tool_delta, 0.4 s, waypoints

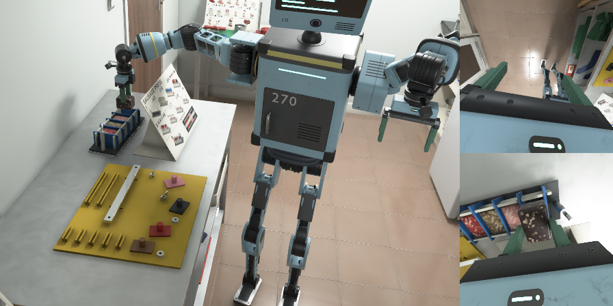R -406 975 1954, 0 100 2, 21 -2 98, 51. L 514 624 1090, 0 100 0, -95 0 33, 110. Base. Camera 1130, 4 54 84, 100 -7 0

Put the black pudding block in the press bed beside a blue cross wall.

R501499504501499500496 L500500500 B500500500
